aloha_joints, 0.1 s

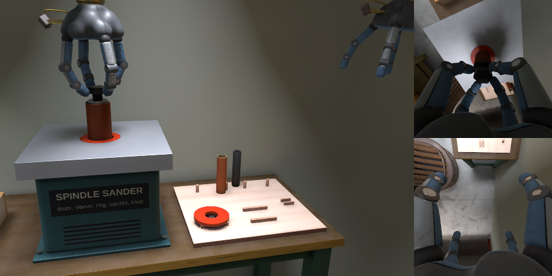R joints 36 79 -83 104 -98 93 -78, 674 -78 383, 2 11 -99, 81 -59 -5, 195, tips 0 -110 179, 109 0 179, 0 109 179, -109 0 179. L joints 85 88 -95 91 88 -85 -139, 578 681 344, 0 0 -100, 83 56 0, 44, tips 0 33 178, 32 -10 178, -11 -31 178, -29 8 177. Torso joints 484. Base. Camera -255 510 475, 95 -10 -29, -10 -99 2
[1.487, 1.531, -1.658, 1.592, 1.530, -1.477, -2.434, 0.22, 0.000, 0.033, 0.178, 0.032, -0.010, 0.178, -0.011, -0.031, 0.178, -0.029, 0.008, 0.177, 0.630, 1.377, -1.454, 1.807, -1.709, 1.621, -1.353, 1.00, 0.000, -0.110, 0.179, 0.109, 0.000, 0.179, 0.000, 0.109, 0.179, -0.109, 0.000, 0.179, 0.484, 0.000, 0.000, 0.000]

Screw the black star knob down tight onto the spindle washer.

[1.488, 1.532, -1.656, 1.595, 1.531, -1.480, -2.431, 0.34, 0.000, 0.043, 0.178, 0.042, -0.002, 0.179, -0.002, -0.044, 0.179, -0.044, 0.001, 0.178, 0.631, 1.377, -1.454, 1.807, -1.709, 1.621, -1.353, 1.00, 0.000, -0.110, 0.179, 0.109, 0.000, 0.179, 0.000, 0.109, 0.179, -0.109, 0.000, 0.179, 0.484, 0.000, 0.000, 0.000]
